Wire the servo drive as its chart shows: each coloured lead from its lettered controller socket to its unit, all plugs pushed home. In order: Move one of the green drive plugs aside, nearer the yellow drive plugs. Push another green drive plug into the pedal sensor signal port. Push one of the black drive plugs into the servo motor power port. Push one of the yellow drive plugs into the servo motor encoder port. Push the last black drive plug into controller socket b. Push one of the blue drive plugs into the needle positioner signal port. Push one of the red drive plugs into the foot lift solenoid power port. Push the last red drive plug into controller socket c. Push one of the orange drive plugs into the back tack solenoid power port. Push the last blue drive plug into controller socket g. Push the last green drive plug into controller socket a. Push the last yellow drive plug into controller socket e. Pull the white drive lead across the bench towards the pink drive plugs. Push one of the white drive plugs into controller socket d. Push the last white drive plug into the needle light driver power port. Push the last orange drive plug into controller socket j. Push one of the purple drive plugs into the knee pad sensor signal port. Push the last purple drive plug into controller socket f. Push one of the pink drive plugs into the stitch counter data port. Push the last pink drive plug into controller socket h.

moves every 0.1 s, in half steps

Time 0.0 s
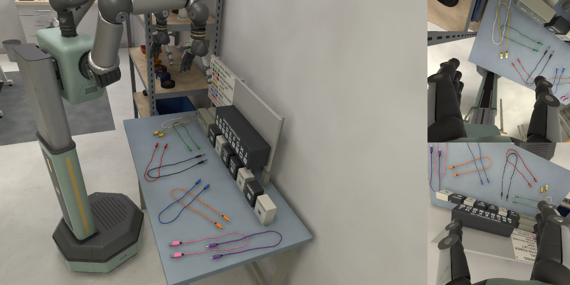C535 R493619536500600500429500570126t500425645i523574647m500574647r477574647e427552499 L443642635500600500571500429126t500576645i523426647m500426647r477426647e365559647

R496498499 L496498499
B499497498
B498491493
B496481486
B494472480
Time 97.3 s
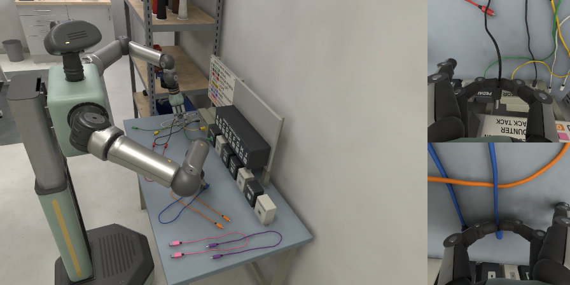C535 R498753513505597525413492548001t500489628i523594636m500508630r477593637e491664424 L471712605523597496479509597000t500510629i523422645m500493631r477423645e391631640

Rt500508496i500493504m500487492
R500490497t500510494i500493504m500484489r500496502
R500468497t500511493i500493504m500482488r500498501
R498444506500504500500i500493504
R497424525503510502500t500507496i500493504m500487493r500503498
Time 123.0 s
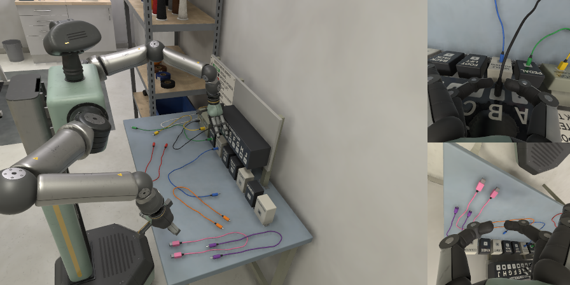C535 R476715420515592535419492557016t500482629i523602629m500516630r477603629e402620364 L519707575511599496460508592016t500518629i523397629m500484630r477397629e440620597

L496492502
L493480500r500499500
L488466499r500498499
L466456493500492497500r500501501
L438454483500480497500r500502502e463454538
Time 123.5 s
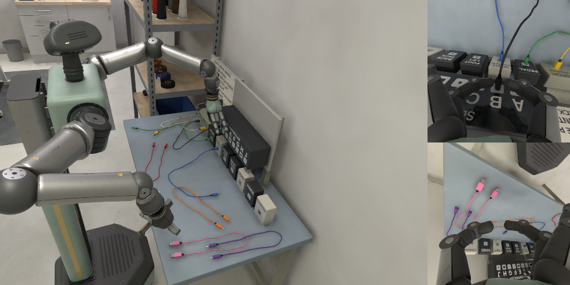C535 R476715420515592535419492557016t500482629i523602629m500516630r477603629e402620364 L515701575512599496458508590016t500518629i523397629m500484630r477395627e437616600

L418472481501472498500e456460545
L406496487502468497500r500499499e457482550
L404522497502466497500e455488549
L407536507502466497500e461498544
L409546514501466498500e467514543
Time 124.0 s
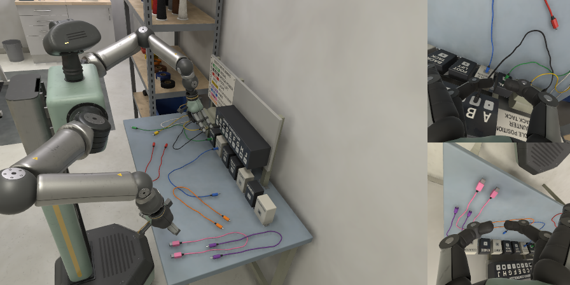C535 R476715420515592535419492557016t500482629i523602629m500516630r477603629e402620364 L492702572516599503434508574016t500518629i523397629m500484630r477399630e425610614

L413548519502464497500
L413550522504464498500
L413550522504466498500
L416552521504466498500
L419558521504466498500
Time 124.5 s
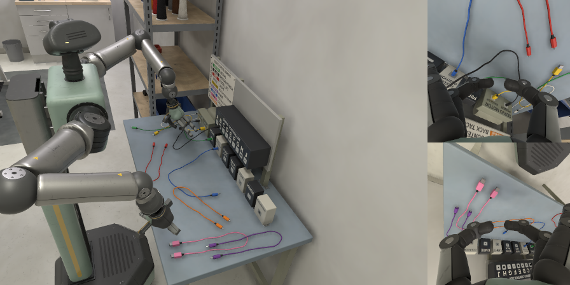C535 R476715420515592535419492557016t500482629i523602629m500516630r477603629e402620364 L471714577517598511415509551016t500518629i523397629m500484630r477399630e418617624

L428568518506466499500e503536510
L440576516504464501500e513538499
L455584512506466499500
L470588508506468499500
L485578504503474500500
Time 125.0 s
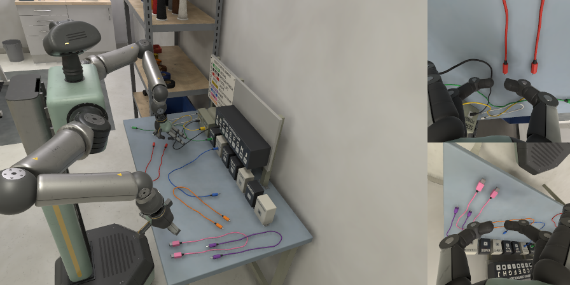C535 R476715420515592535419492558016t500482629i523602629m500516630r477603629e402620364 L454738582512597521402508518016t500518629i523397629m500484630r477399630e422630623

L492560501501484498500
L494534501501494498500
L497512500
hold
hold
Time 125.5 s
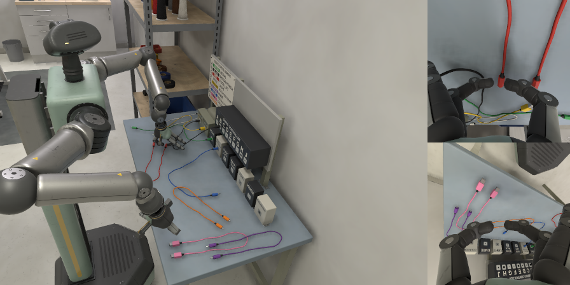C535 R476715420515592535419492557016t500482629i523602629m500516630r477603629e402620364 L454747582511597523401508511016t500518629i523397629m500484630r477399630e424637622

hold
hold
L499498502
hold
L500498500
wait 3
L496502502
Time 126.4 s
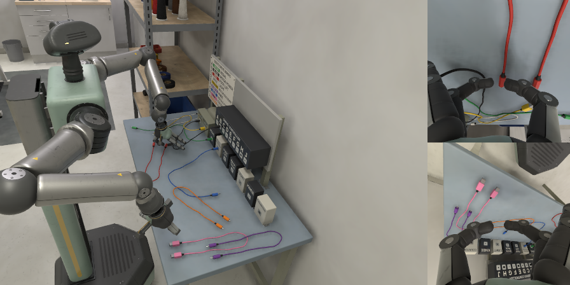C535 R476715420515592535419492557016t500482629i523602629m500516630r477603629e402620364 L454746582511597523401508511016t500518629i523397629m500484630r477399630e424637622

L495504504
L495506504
L498508503
L496508502
L496506502
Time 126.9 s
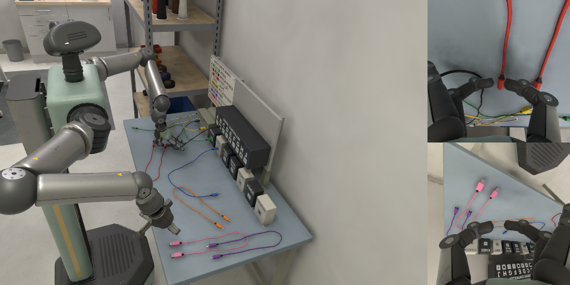C535 R476715420515592535419492557016t500482629i523602629m500516630r477603629e402620364 L453749583511597523401508511016t500518629i523397629m500484630r477399630e424638622

L496506502499500502500
L496508502e507500497
L497510500500500500500
L497508500
L497508500
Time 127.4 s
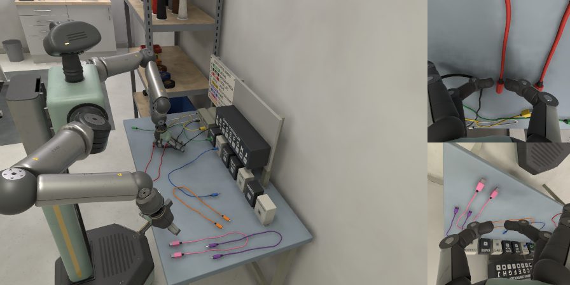C535 R476715420515592535419492557016t500482629i523602629m500516630r477603629e402620364 L453751583510597523401508511016t500518629i523397629m500484630r477399630e424639621

L499510502
L499510502
L497508500
L497508500
L499498502
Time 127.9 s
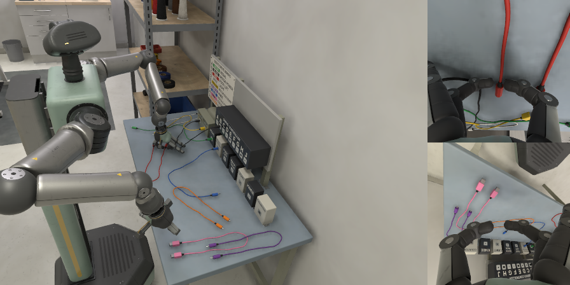C535 R476715420515592535419492557016t500482629i523602629m500516630r477603629e402620364 L453753583510597523401507512015t500517627i523397629m500484630r477399630e425641621

L500496500t500501502
hold
hold
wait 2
Lt500496500m500503500r500499499
L497500500t500495500m500504500
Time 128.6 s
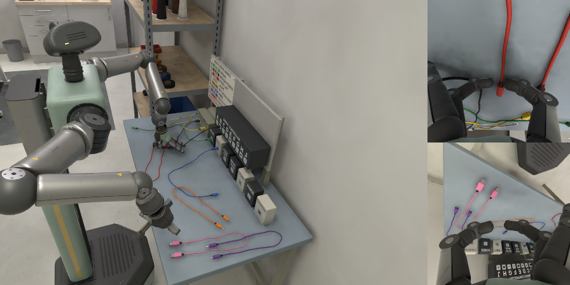C535 R476715420515592535419492557016t500482629i523602629m500516630r477603629e402620364 L453753583510597523401508511015t500517629i523397629m500485630r477399631e424640621

Lt500495500m500504500
Lt500496500m500504500r500498498
Lt500497500m500504500
Lt500497500m500504500
Lt500496500m500505500
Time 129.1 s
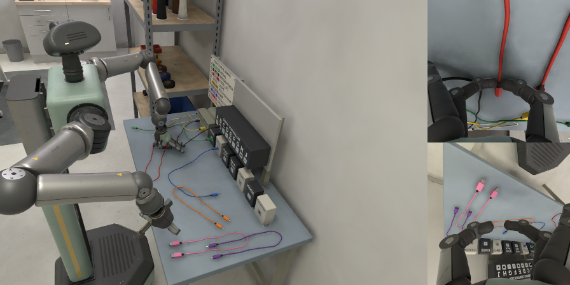C535 R476715420515592535419492557016t500482629i523602629m500516630r477603629e402620364 L453753583510597523401508511004t500512629i523397629m500490630r477400631e424640621

Lt500499498m500503498r500498498
Lt500493495i500503502m500512492r500501500
Lt500488491i500506505m500520486r500504503
Lt500487491i500506505m500520486r500506505
Lt500487492i500506505r500505504
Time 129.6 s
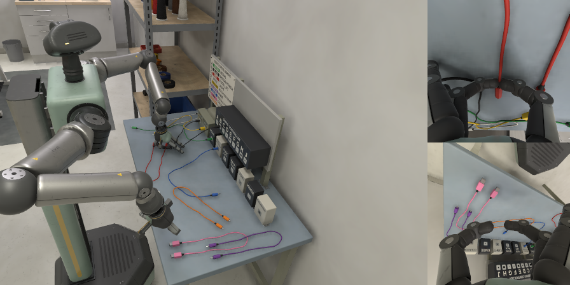C535 R476715420515592535419492557016t500482629i523602629m500516630r477603629e402620364 L453753583510597523401508511000t500510628i523402633m500493630r477406637e424640621

Lt500491495i500506505m500515491r500504503
Lt500494497i500507505m500510495r500504503
Lt500493496m500512493
L497488500t500491495i500506504m500515491
L496466502t500489494i500507504m500517489
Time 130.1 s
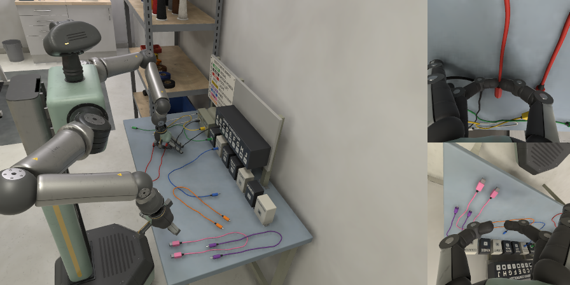C535 R476715420515592535419492557016t500482629i523602629m500516630r477603629e402620364 L453752583510597523401508511000t500510628i523408638m500492630r477411640e424640621

L499442502500504500500t500489493i500507504m500518488
L501422498500510500500t500492495i500507504m500513492
L511416491500518500500t500493496i500507504m500511493e493440500
L526422481499528502500i500507503e499442492
L542440469499532502500t500494496m500510494
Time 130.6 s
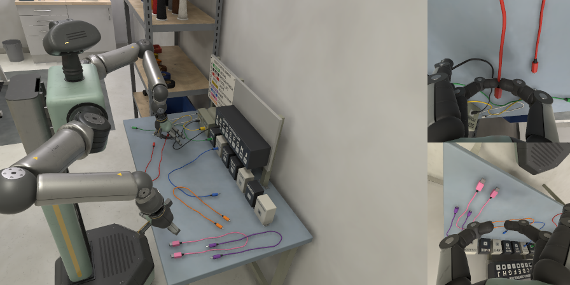C535 R476715420515592535419492557016t500482629i523602629m500516630r477603629e402620364 L456732580513597521403508525000t500510629i523419644m500492630r477411640e422626623

L557464458499534502500t500493496i500503501m500511493
L567486452500534500500t500494496i500502501m500510494
L571502450498534499500
L571514450497534500500e539512459
L569516448498534499500t500493496m500511493e540510455
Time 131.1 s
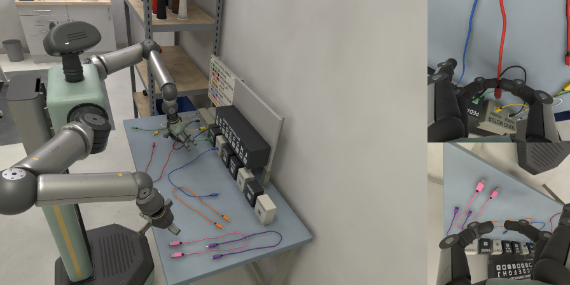C535 R476715420515592535419492557016t500482629i523602629m500516630r477603629e402620364 L475729567518597515416507554000t500510629i523422645m500492631r477411640e431625613

L569516448498534499500t500492495m500514492e538512454
L568516450498534499500t500490494m500515490e534514456
L567518452498534499500t500492495m500513492e533518454
L568518453498534499500t500490494m500515490e531520453
L572520458497534500500t500489493m500517488e529520452
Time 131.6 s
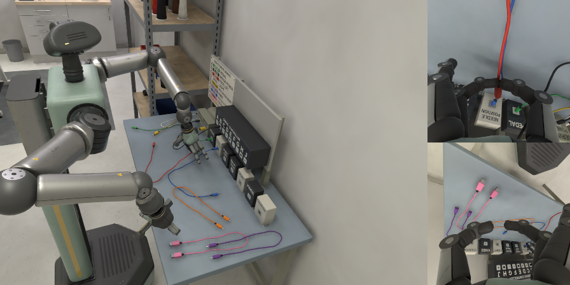C535 R476715420515592535419492557016t500482629i523602629m500516630r477603629e402620364 L495734553521597507438507578000t500510629i523423645m500492631r477411640e441629599

L573524466497534500500t500488492m500519487e528518447
L574530479498534499500t500487491m500521485
L573534491498534499500
L561532504498524499500
L545528513500512497500
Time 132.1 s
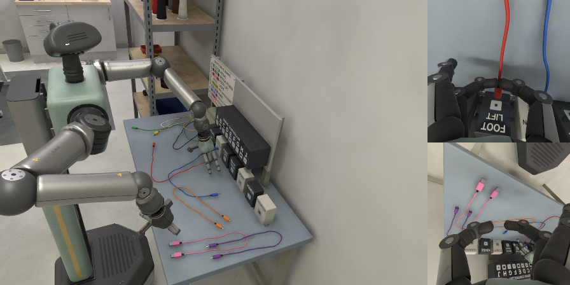C535 R476715420515592535419492558016t500482629i523602629m500516630r477603629e402621365 L513742548521598500462508592000t500510629i523423645m500492631r477411640e447636587

L528518513t500488492m500519487
L511506505t500489493m500517488
L499500502t500493496i500502501m500512493r500501501
Lt500494496i500501500m500511494
hold
